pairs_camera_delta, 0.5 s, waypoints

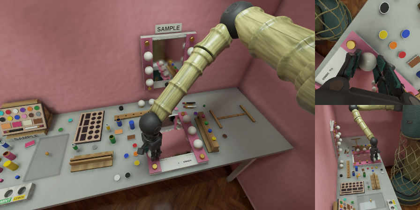R -25 231 709, 0 70 72, -62 -56 55, 43. Camera 1541, 0 -70 -72

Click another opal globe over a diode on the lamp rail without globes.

position x=+0 y=-3 z=-2 grip=+11
